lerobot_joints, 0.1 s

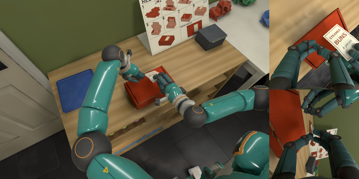R joints 60 9 -62 100 -23 -91 74, 533 86 948, 95 5 -30, 30 1 95, 0, tips 0 -11 144, 12 5 145, -12 3 145. L joints 80 50 -61 70 -83 75 -93, 594 158 909, 5 -37 -93, -60 -75 27, 0, tips 0 5 145, 12 -4 146, -12 -4 146. Torso joints 469. Base. Camera 223 304 1531, 46 -16 -88, -41 -91 -5
{"right_j1.pos": 60.0, "right_j2.pos": 9.3, "right_j3.pos": -62.4, "right_j4.pos": 100.1, "right_j5.pos": -23.5, "right_j6.pos": -90.6, "right_j7.pos": 74.1, "right_grip.pos": 0, "right_thumb_x.pos": 0.0, "right_thumb_y.pos": -11.0, "right_thumb_z.pos": 143.9, "right_index_x.pos": 11.5, "right_index_y.pos": 4.9, "right_index_z.pos": 145.3, "right_middle_x.pos": -11.5, "right_middle_y.pos": 3.2, "right_middle_z.pos": 145.1, "left_j1.pos": 80.4, "left_j2.pos": 49.6, "left_j3.pos": -60.8, "left_j4.pos": 69.5, "left_j5.pos": -82.6, "left_j6.pos": 75.1, "left_j7.pos": -93.3, "left_grip.pos": 0, "left_thumb_x.pos": 0.0, "left_thumb_y.pos": 4.9, "left_thumb_z.pos": 144.8, "left_index_x.pos": 11.5, "left_index_y.pos": -3.7, "left_index_z.pos": 145.9, "left_middle_x.pos": -11.5, "left_middle_y.pos": -3.5, "left_middle_z.pos": 146.2, "t1.pos": 469.3, "forward.pos": 0.0, "left.pos": 0.0, "turn_left.pos": 0.0}

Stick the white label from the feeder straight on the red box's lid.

{"right_j1.pos": 60.0, "right_j2.pos": 9.2, "right_j3.pos": -62.4, "right_j4.pos": 100.0, "right_j5.pos": -23.4, "right_j6.pos": -90.5, "right_j7.pos": 74.1, "right_grip.pos": 4, "right_thumb_x.pos": 0.0, "right_thumb_y.pos": -15.0, "right_thumb_z.pos": 143.9, "right_index_x.pos": 11.5, "right_index_y.pos": 8.9, "right_index_z.pos": 145.3, "right_middle_x.pos": -11.5, "right_middle_y.pos": 7.2, "right_middle_z.pos": 145.1, "left_j1.pos": 84.4, "left_j2.pos": 50.2, "left_j3.pos": -64.7, "left_j4.pos": 76.8, "left_j5.pos": -89.8, "left_j6.pos": 75.9, "left_j7.pos": -82.3, "left_grip.pos": 0, "left_thumb_x.pos": 0.0, "left_thumb_y.pos": 3.2, "left_thumb_z.pos": 144.1, "left_index_x.pos": 11.5, "left_index_y.pos": -2.3, "left_index_z.pos": 145.3, "left_middle_x.pos": -11.5, "left_middle_y.pos": -2.6, "left_middle_z.pos": 146.4, "t1.pos": 469.4, "forward.pos": 0.0, "left.pos": -0.1, "turn_left.pos": 0.0}
